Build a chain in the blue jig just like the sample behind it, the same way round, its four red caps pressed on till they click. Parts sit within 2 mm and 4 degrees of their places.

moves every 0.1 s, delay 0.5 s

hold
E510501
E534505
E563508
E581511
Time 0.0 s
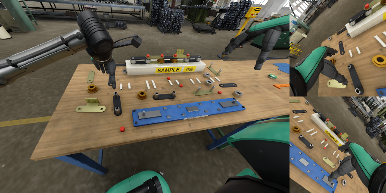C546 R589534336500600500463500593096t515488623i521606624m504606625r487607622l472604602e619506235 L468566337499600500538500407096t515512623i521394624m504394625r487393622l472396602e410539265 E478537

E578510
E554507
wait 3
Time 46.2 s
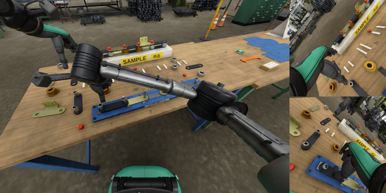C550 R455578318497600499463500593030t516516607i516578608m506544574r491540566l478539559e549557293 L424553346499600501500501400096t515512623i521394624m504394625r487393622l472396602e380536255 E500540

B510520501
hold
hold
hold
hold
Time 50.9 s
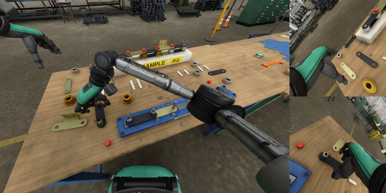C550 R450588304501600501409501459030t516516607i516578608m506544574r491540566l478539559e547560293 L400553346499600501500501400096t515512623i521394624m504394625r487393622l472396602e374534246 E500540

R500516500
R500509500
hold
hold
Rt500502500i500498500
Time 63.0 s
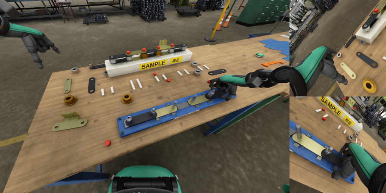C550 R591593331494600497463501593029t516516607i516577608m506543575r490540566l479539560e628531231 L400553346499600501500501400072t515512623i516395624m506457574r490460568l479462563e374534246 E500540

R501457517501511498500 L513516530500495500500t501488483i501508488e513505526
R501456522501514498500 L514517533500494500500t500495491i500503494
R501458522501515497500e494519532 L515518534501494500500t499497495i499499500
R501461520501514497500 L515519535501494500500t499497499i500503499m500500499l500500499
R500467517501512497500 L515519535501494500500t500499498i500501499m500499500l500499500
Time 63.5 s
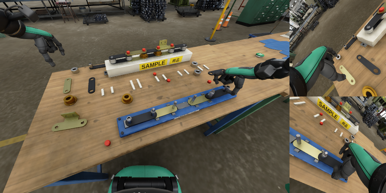C550 R591579332495600497466501594029t516516607i516577608m506543575r490540566l479539560e628531232 L404558355499600500505500400042t515494622i515417617m506457574r490460566l479461560e378538256 E500540

R500476514501509498500 L515519535500493500500t500498500i500503498
R501487510501507499500 L515519535500493500500t501500499i500499500l500500501
R501499506500504499500 L515519534501494501500i500499500
R500504503500502499500 L514518531501495501500
L512519528501495500500t500500499
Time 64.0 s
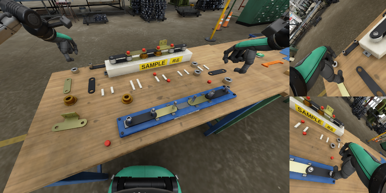C550 R591559342498600500488500599029t516516607i516577608m506543575r490540566l479539560e626538244 L410566371499600500515500401030t515485609i516422609m506457574r490460566l479461560e386540269 E500540

L510519523501495500500
L508519517
L505517512501498501500
L502515506
L500510503501499500500
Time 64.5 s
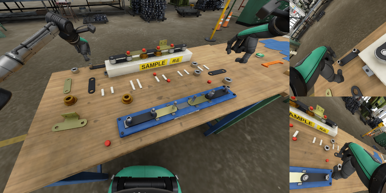C550 R592554347500600500500500600029t516516607i516577608m506543575r490540566l479539560e623541252 L418576389499600499525500403029t516484607i516423607m506456574r490460566l478461560e402543284 E500540

L500505500
L500501500
hold
hold
hold
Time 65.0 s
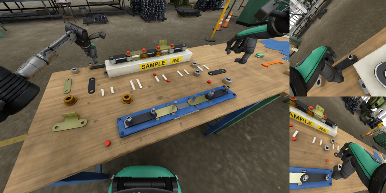C550 R591554347500600501500499600029t516516607i516577608m506543575r490540566l479539560e623541252 L422585397499600500530500405029t516483607i516423607m506456574r490460566l478461560e413544290 E500540

Le498495500
L500499500e496489500
L500498500e496485500
Le496485500
L500498500e497485500
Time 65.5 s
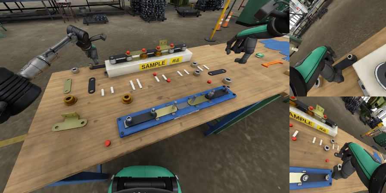C550 R591554347500600501500499600029t516516607i516577608m506543575r490540566l479539560e623541252 L422587398499600501531501405029t516483607i516423607m506456574r490460566l478461560e413545290 E500540

R500500500 L501499500e499485500
Le500484500
Le501484500
Le502484501
L501498501e503485500
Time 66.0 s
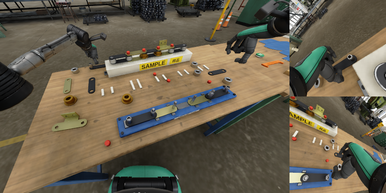C550 R591554347500600501500499600029t516516607i516577608m506543575r490540566l479539560e623541252 L422586398499600500531501405029t516483607i516423607m506456574r490460566l478461560e412539290 E500540

Le503488501
hold
hold
hold
hold
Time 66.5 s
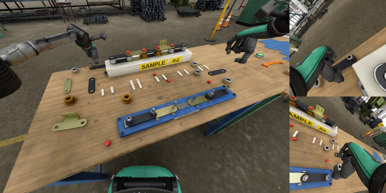C550 R591554347500600501500499600029t516516607i516577608m506543575r490540566l479539560e623541252 L422587398499600500531500405029t516483607i516423607m506456574r490460566l478461560e412531291 E500540

hold
L498508500500501500500
L497517501
L496523501500500499500
L498523501
L499521500e505509502
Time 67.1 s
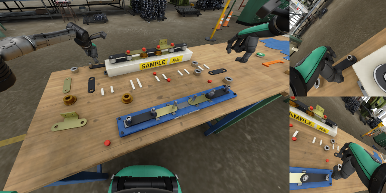C550 R591553347500600501500499600029t516516607i516577608m506543575r490540566l479539560e623541252 L422586397499600500531500405029t516483607i516423607m506456574r490460566l478461560e413527291 E500540

L500516500e506506502
L499508500e503503501
Ll501500500
hold
hold
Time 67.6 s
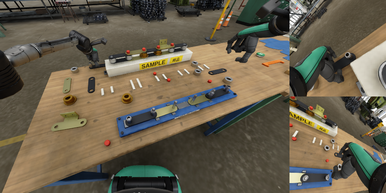C550 R591553347500600501500499600029t516516607i516577608m506543575r490540566l479539560e623541252 L421594398500600500531500405029t516483607i516423607m506456574r490460566l478461560e413532291 E500540

L500504499
hold
hold
L501503499499500499500
L502502498t500498500i500503500
